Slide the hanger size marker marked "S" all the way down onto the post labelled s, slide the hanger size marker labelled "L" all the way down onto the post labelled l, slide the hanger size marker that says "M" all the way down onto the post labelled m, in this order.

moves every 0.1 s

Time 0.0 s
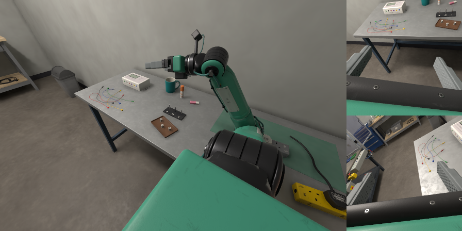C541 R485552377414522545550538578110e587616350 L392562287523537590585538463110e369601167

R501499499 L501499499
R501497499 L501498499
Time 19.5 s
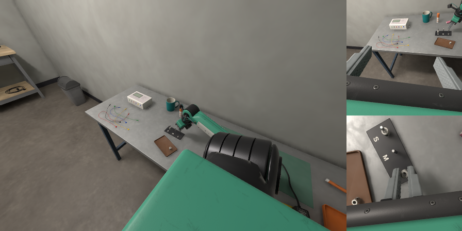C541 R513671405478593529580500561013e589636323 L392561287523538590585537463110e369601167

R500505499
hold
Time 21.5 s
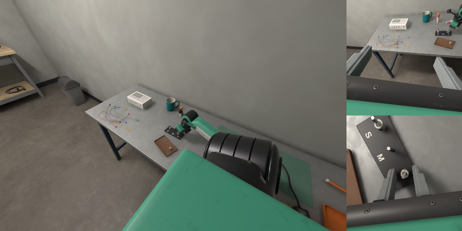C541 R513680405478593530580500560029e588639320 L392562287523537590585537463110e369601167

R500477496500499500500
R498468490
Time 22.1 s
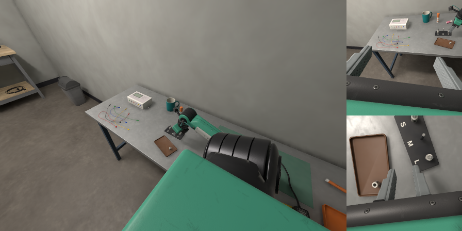C541 R505667390475593527572499569029e591637320 L392562287523537590585537463110e369601167

R477508460500489500500
R479517464500491501500
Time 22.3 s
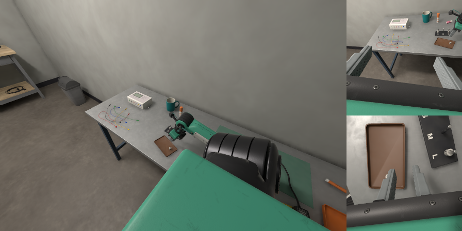C541 R500670382473593525567499575029e591638318 L392562287523537590585537463110e369601167

R484519472499494501500
R489516480
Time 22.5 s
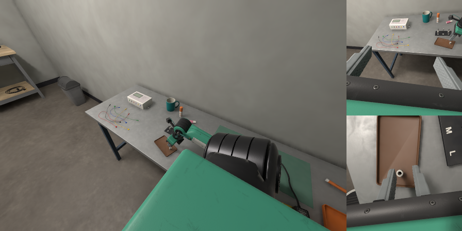C541 R497675376471593524564500577029e591639315 L392562287523537590585537463110e369601167

R494510489
R498504495
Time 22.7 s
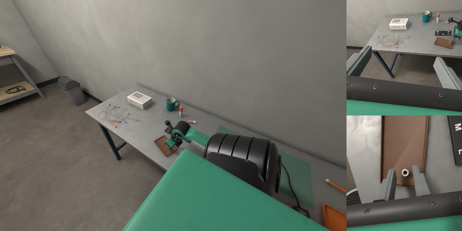C541 R495676375471593524564500577029e590640314 L392562287523537590585537463110e369601167

hold
hold
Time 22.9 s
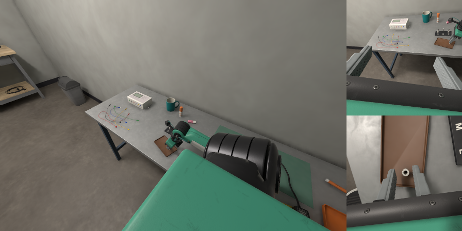C541 R495676374471593524564500577029e590640313 L392562287523537590585537463110e369601167

R501506499
R501513499
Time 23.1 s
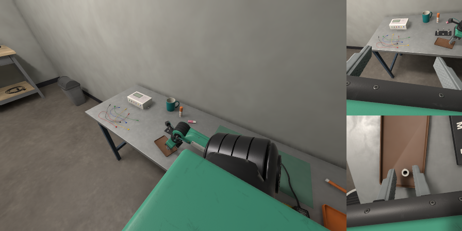C541 R495678374471593524564500577029e590641313 L392562287523537590585537463110e369601167

R500514499
R500510499e496505495
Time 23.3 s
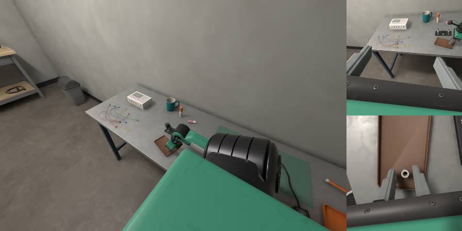C541 R495682374471593523564500577029e590641312 L392562287523537590585537463110e369601167

R501505500
R501501500
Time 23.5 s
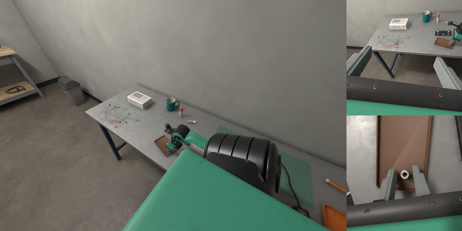C541 R495683375471593523564500577029e589642311 L392562287523537590585537463110e369601167

hold
R500499499501500500471
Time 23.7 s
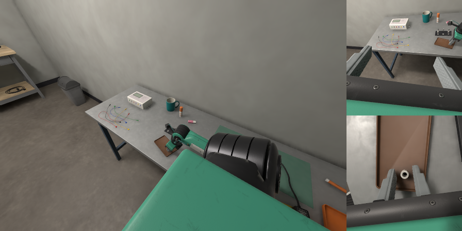C541 R495683375471593524564500577028e589642311 L392562287523537590585537463110e369601167

hold
R501499499
